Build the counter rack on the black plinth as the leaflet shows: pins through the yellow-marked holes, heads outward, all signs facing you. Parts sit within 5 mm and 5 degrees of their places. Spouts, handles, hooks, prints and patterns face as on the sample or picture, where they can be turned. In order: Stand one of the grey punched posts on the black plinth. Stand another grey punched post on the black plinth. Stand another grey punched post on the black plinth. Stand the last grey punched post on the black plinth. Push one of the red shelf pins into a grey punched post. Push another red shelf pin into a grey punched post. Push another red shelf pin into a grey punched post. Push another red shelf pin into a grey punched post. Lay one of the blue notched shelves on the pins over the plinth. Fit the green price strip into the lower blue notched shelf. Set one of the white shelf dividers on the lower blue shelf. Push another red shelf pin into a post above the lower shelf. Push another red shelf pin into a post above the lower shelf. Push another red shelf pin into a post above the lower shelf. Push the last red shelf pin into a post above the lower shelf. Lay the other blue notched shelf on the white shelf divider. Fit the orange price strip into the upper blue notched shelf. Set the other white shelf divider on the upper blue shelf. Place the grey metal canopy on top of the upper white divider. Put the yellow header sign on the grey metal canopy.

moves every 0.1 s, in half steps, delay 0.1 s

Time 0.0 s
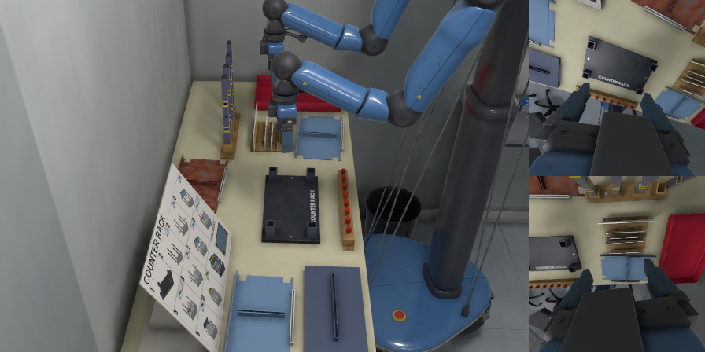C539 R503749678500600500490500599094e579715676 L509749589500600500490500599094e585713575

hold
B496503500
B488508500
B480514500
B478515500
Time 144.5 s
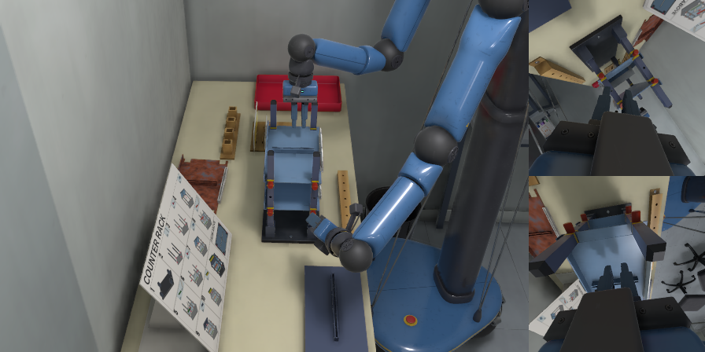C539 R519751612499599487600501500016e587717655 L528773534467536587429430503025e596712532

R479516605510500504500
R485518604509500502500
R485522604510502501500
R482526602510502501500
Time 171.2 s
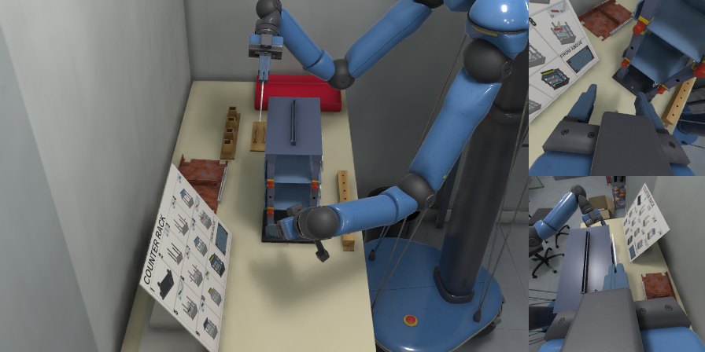C539 R496715612493556417400492503002e555740667 L508776533466566567588499547071e592753539

R565474421495500493500
R571486427495500490500
R565496440497500492500
R551500452497500495500
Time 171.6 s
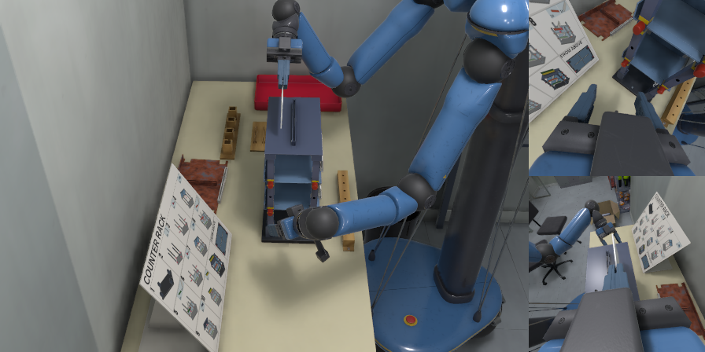C539 R510710595496554416400498503002e558741657 L508776533466566567588499547071e592753539

R532504470
R516504485499500499500
R505504497
hold
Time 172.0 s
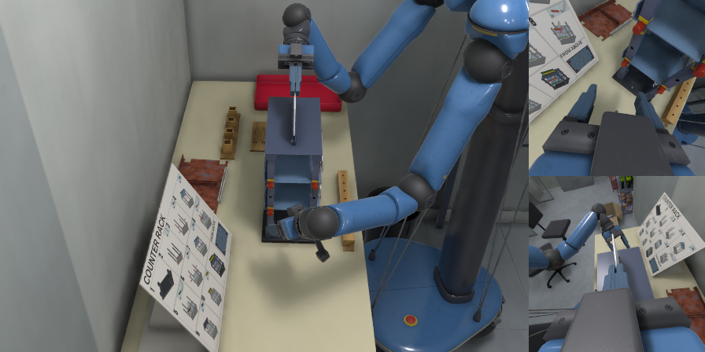C539 R516711589497553415400500504002e563744653 L508776533466566567588499547071e592753539

hold
hold
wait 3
R500502500
R500506500499502499500
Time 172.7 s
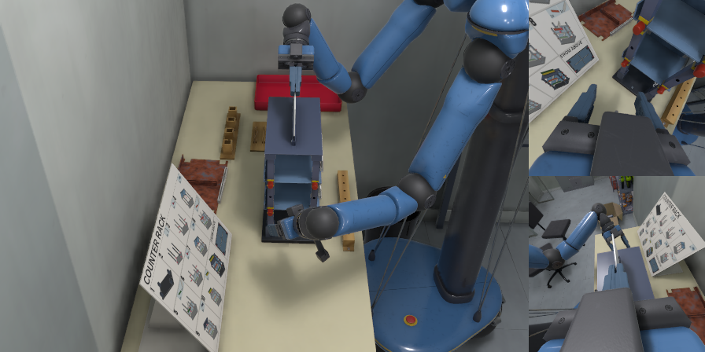C539 R516711589497553415400500504002e563744654 L508776533466566567588499547071e592753539

R500514500
R500516503500500500500
R500512506
R500506508
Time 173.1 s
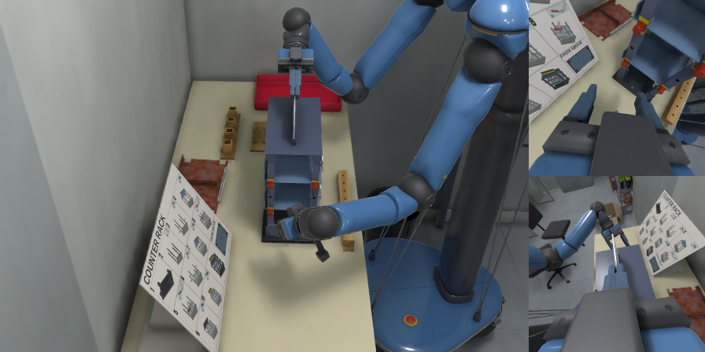C539 R516714590497553415400500504002e565745654 L508775533466566567588499547071e592753539

R500508506506500500500
R500512497508500500500
R500514494506500500500
R501514496503500500500
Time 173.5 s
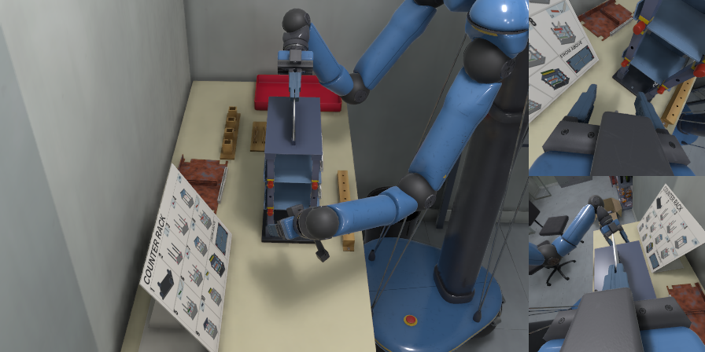C539 R516717590497556417400501504002e565746654 L508776533466566567588499547071e592753539

R501510499
hold
R500502500
hold
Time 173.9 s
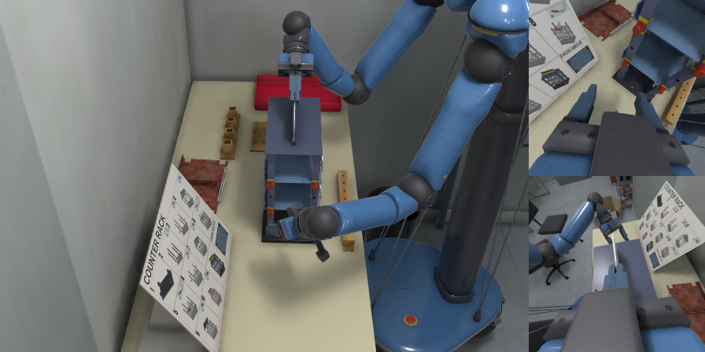C539 R516718590496557418400500504002e566746654 L508775533466566567588499547071e592753539

R500502500500500500510
R500502500500500500506
hold
hold
hold
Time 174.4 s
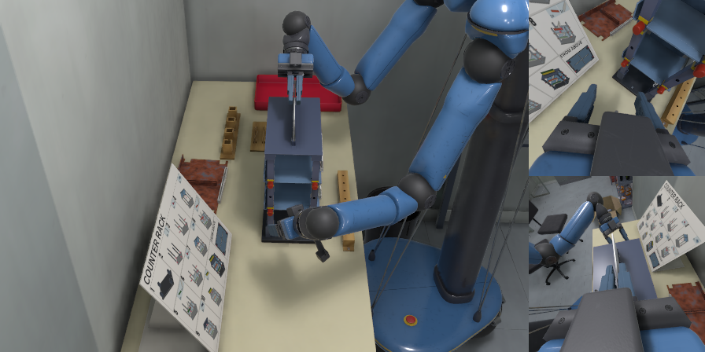C539 R516718590496557418400500504006e566746654 L508776533466566567588499547071e592753539

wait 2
R500498500
R500496500
R500494500
hold
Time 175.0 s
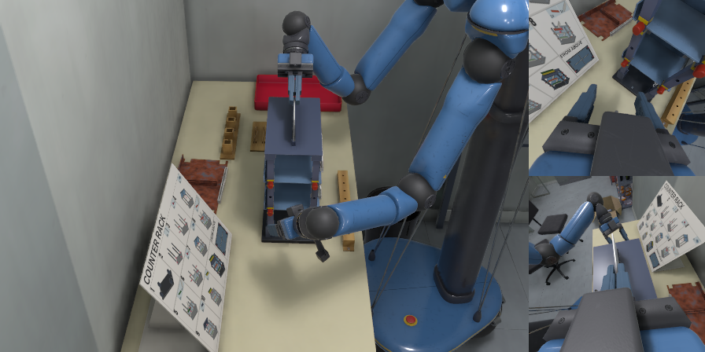C539 R516718590497557418400500504006e566746654 L508775533466566567588499547071e592753539

R501496501
R501494501
R500494500
R500496500
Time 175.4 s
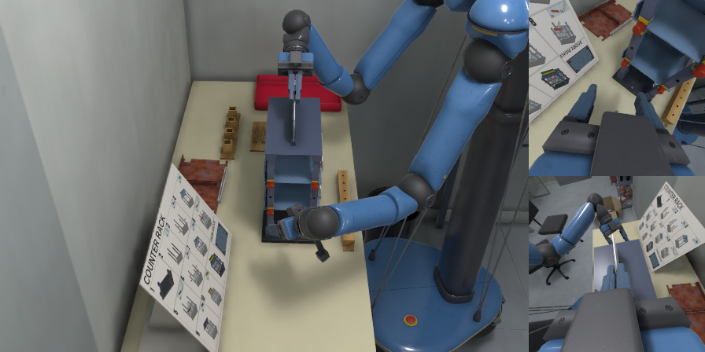C539 R516717590496557418400500504006e565746654 L508775533466566567588499547071e592753539

R501496499
R501494499
R500488500
R501482501
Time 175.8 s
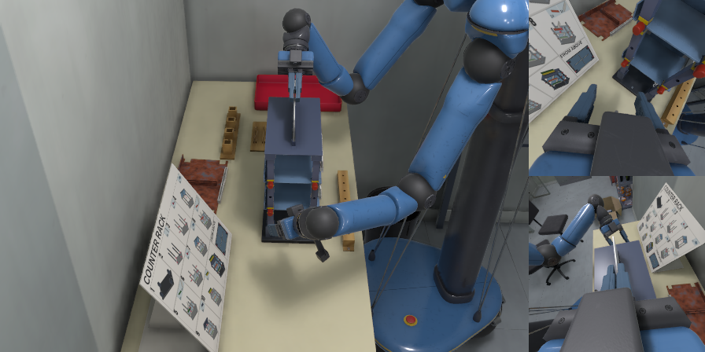C539 R516716589496557418400500504006e565745653 L508776533466566567588499547071e592753539

R499472501
R493466505
R477478517
R458494529500500500540
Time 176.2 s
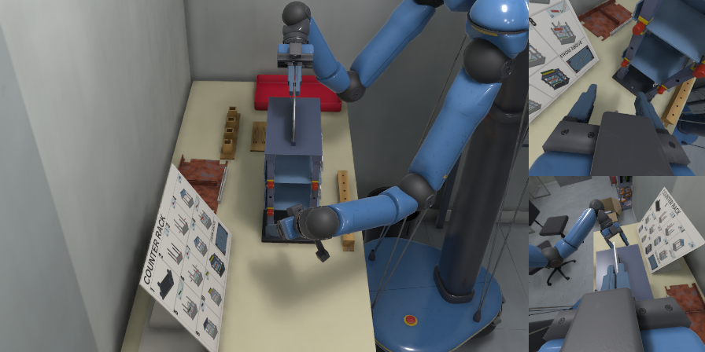C539 R514709590496557418400500504006e559741653 L508775533466566567588499547071e592753539

R437506543500500500540
R422512554500500500540
R417514560500500500540
R417514560500500500540
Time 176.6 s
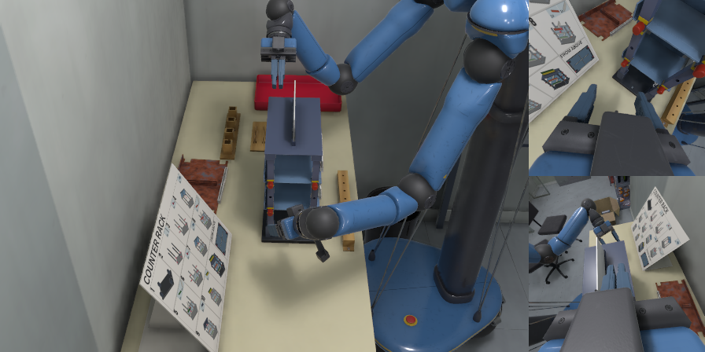C539 R502711599497557418400501504013e555738658 L508775533466566567588499547071e592753539

R429514552500500500540
R444512541500502500528
R463506526
R480502514
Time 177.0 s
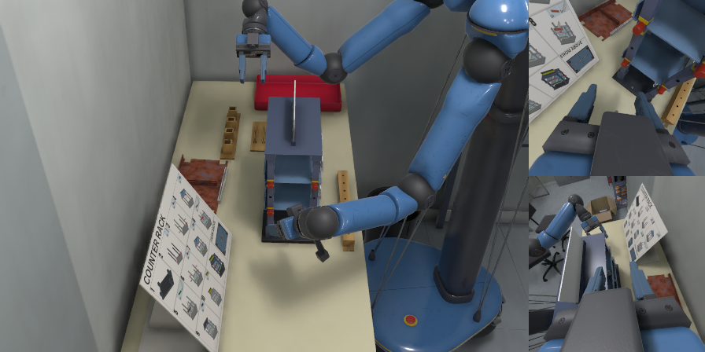C539 R485714611497556418400501504056e547732665 L508776533466566567588499547071e592753539

hold
hold
hold
R500500500
